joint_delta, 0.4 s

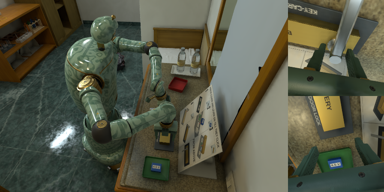R joints 118 66 -106 103 -118 102 -82, 513 -370 113, 0 -1 -100, 100 -6 0, 76. L joints 113 -14 -109 74 107 -82 112, 527 -140 69, 33 -3 -95, 6 100 -1, 43. Torso joints 201. Base. Camera 484 -907 930, -10 72 -69, 99 10 -3

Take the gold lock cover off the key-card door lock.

R501501500502499501501500 L506500501505506493505457 B500500500
